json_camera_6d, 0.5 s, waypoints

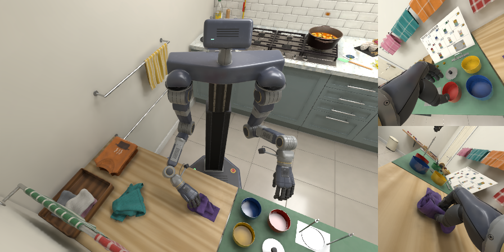R 46 429 1076, 36 80 48, 65 15 -74, 7, tips 15 31 125, 21 54 127, 3 53 126, -13 50 122, -28 49 110. L 407 305 897, 2 79 62, 16 -61 77, 47, tips 15 -16 125, 21 -78 125, 4 -78 125, -13 -78 122, -28 -80 109. Base. Camera 1899, -6 -66 -75
{"right": {"position": [0.046, 0.429, 1.076], "rotation": [0.665, -0.583, 0.467, 0.652, 0.148, -0.744], "gripper": 0.007, "thumb": [0.015, 0.031, 0.125], "index": [0.021, 0.054, 0.127], "middle": [0.003, 0.053, 0.126], "ring": [-0.013, 0.050, 0.122], "little": [-0.028, 0.049, 0.110]}, "left": {"position": [0.407, 0.305, 0.897], "rotation": [-0.987, -0.081, 0.139, 0.159, -0.614, 0.773], "gripper": 0.047, "thumb": [0.015, -0.016, 0.125], "index": [0.021, -0.078, 0.125], "middle": [0.004, -0.078, 0.125], "ring": [-0.013, -0.078, 0.122], "little": [-0.028, -0.080, 0.109]}, "base": [0.000, 0.000, 0.000]}

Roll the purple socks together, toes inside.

{"right": {"position": [0.029, 0.420, 1.081], "rotation": [0.616, -0.616, 0.491, 0.716, 0.178, -0.675], "gripper": 0.000, "thumb": [0.017, 0.053, 0.118], "index": [0.020, 0.039, 0.122], "middle": [0.004, 0.048, 0.123], "ring": [-0.012, 0.047, 0.121], "little": [-0.028, 0.049, 0.110]}, "left": {"position": [0.407, 0.305, 0.897], "rotation": [-0.987, -0.081, 0.138, 0.159, -0.614, 0.774], "gripper": 0.047, "thumb": [0.015, -0.015, 0.124], "index": [0.021, -0.078, 0.125], "middle": [0.004, -0.078, 0.125], "ring": [-0.012, -0.078, 0.121], "little": [-0.028, -0.080, 0.109]}, "base": [0.000, 0.000, 0.000]}
